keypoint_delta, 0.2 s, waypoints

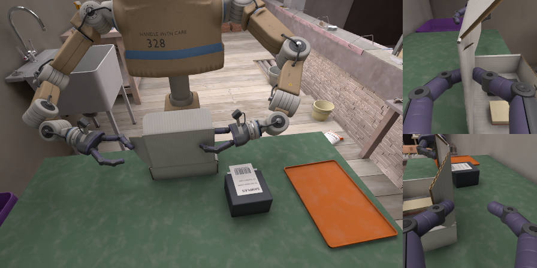R -258 450 434, 94 22 -25, -26 -1 -97, 42, tips 0 -28 146, 0 30 146. L -19 453 468, -97 20 -12, -12 1 99, 2, tips 0 9 142, 0 -10 142. Base. Camera 615, -3 66 75, 100 5 0

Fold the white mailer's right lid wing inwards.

R525501499497499547518500534t500497501i500500500 L497512500502504496501505505t500484492i500526486
